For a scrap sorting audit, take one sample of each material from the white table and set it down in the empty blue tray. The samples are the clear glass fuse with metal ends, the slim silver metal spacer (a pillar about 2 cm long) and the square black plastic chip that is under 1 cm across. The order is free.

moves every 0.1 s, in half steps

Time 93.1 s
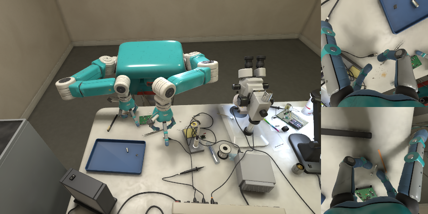C545 R451689428500600500582500558017t500485611i594500610m500515611r405500610e380646438 L496665383494599487402492482021t500517611i597500608m500483611r404500608e551627439

Rr497500497
Rr498500498
Rt500501500i502500498m500498500
R500498500t500505500m500495500
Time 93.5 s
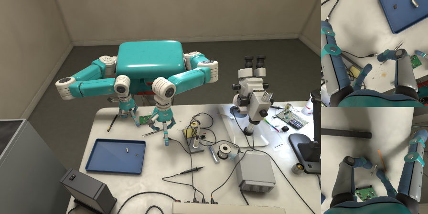C545 R451689428500600500582500558016t500485611i594500611m500515611r406500610e380646438 L496665383494599487402492482021t500517611i597500608m500483611r404500608e551627439

R500500500r498500498
Rt500505500m500495500
R500500502t500504500m500495500
Rt500504500m500495500
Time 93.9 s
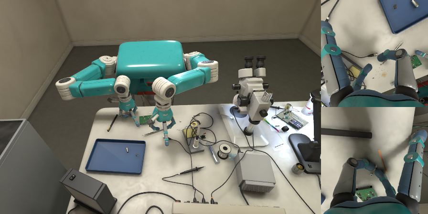C545 R451689428500600500582500558004t500491611i593500611m500509611r406500611e380646438 L496664383494599487402492482021t500517611i597500608m500483611r404500608e551627439

R500500502t500504500m500495500
Rt500499500m500499500
Rt500501498i502500499m500497497r499500499
R500496502t500502497i499500501m500496496r502500501
